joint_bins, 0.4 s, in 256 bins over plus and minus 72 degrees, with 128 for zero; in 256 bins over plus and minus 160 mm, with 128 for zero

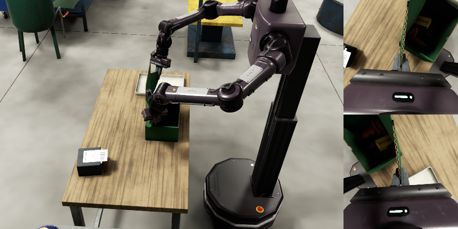R joints 70 35 -82 69 -63 -4 -124, 603 -145 198, 16 30 -94, 89 -45 1, 3. L joints 65 46 -79 70 -57 6 -135, 605 226 196, 21 -42 -88, -90 -44 -1, 3. Torso joints 903. Base. Camera 485 1518 1332, 1 -76 -65, -100 -4 3

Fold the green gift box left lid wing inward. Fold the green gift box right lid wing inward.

121 134 133 148 132 108 162 0 118 137 135 152 137 106 161 0 128 128 128 128
